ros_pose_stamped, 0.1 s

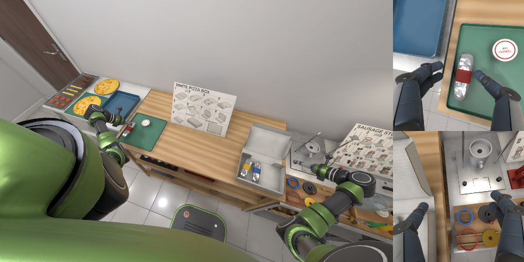R 559 -479 963, 55 -2 -83, -5 -100 0, 117, tips 0 -67 145, 12 67 147, -12 66 147. L 510 678 934, 45 22 -87, 8 -98 -20, 58, tips 0 38 145, 12 -37 146, -12 -37 146. Base. Camera 100 23 1737, 52 17 -84, 32 -95 0
right_pose: {position: {x: 0.5589, y: -0.4786, z: 0.9628}, orientation: {x: 0.957, y: -0.022, z: 0.290, w: 0.005}}
right_gripper: {position: 0.1170}
right_thumb: {thumb_x: 0.0000, thumb_y: -0.0674, thumb_z: 0.1455}
right_index: {index_x: 0.0115, index_y: 0.0670, index_z: 0.1468}
right_middle: {middle_x: -0.0115, middle_y: 0.0663, middle_z: 0.1465}
left_pose: {position: {x: 0.5100, y: 0.6782, z: 0.9338}, orientation: {x: -0.966, y: -0.016, z: -0.234, w: 0.108}}
left_gripper: {position: 0.0579}
left_thumb: {thumb_x: 0.0000, thumb_y: 0.0383, thumb_z: 0.1452}
left_index: {index_x: 0.0115, index_y: -0.0367, index_z: 0.1465}
left_middle: {middle_x: -0.0115, middle_y: -0.0366, middle_z: 0.1463}
base: {forward: 0.0000, left: 0.0000, turn_left: 0.000}

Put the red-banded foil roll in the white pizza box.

right_gripper: {position: 0.1165}
right_thumb: {thumb_x: 0.0000, thumb_y: -0.0672, thumb_z: 0.1456}
right_index: {index_x: 0.0115, index_y: 0.0669, index_z: 0.1469}
right_middle: {middle_x: -0.0115, middle_y: 0.0660, middle_z: 0.1466}
left_pose: {position: {x: 0.5088, y: 0.6758, z: 0.8819}, orientation: {x: -0.966, y: -0.016, z: -0.234, w: 0.108}}
left_gripper: {position: 0.0585}
left_thumb: {thumb_x: 0.0000, thumb_y: 0.0380, thumb_z: 0.1453}
left_middle: {middle_x: -0.0115, middle_y: -0.0364, middle_z: 0.1464}
